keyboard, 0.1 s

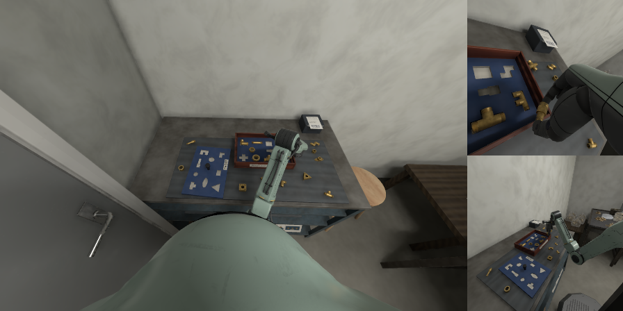R 280 638 476, 1 100 1, 80 -2 60, 23, tips 19 27 149, 20 83 150, 8 54 76, -13 51 68. Base. Camera 1544, 0 80 60, 100 0 0

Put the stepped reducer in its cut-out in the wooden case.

> a6 w10 e4 x15
